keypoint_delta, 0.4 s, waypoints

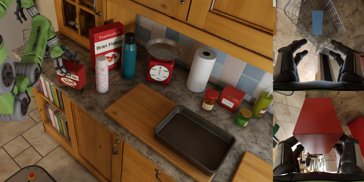R -284 780 963, 47 87 -19, 37 0 93, 62, tips 18 -39 146, 18 40 146, -18 40 146, -18 -39 146. L -565 677 1249, 0 100 0, 95 0 -32, 63, tips 18 40 146, 18 -39 146, -18 -39 146, -18 39 146. Camera 903, 5 69 73, 100 -7 0

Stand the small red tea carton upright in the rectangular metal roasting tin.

R608470387510500516494500491t500521496i500469492m500469492r500531492 L500500499504499499496499502t500500500i500500500m500500500r500500500
